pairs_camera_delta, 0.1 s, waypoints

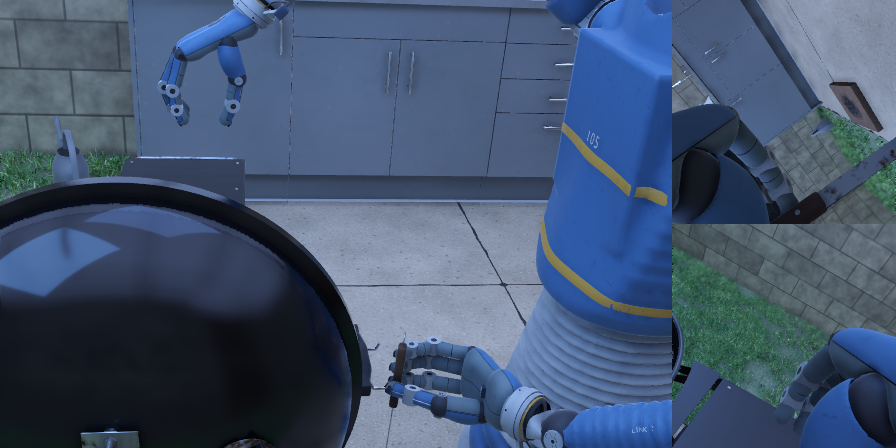R -271 -227 1652, -8 93 37, -99 -3 -13, 60, tips 26 32 198, 38 118 200, 7 118 200, -22 119 194. L 118 288 1459, -98 -10 15, -18 31 -93, 17, tips 27 -51 198, 38 -96 199, 7 -93 199, -22 -89 193. Camera 1469, 5 -90 -44

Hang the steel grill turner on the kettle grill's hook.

R: position x=+0 y=-1 z=+1 rotation rx=-0.3 ry=+0.4 rz=+0.1 grip=-1 thumb thumb_x=+0 thumb_y=+0 thumb_z=+0 index index_x=+0 index_y=+0 index_z=+0 middle middle_x=+0 middle_y=+0 middle_z=+0 ring ring_x=+0 ring_y=+0 ring_z=+0 | L: position x=-4 y=+6 z=+1 rotation rx=-0.7 ry=+0.0 rz=-1.2 grip=-15 thumb thumb_x=+0 thumb_y=-31 thumb_z=-11 index index_x=-1 index_y=+20 index_z=-7 middle middle_x=+1 middle_y=+9 middle_z=-4 ring ring_x=+0 ring_y=+3 ring_z=-2
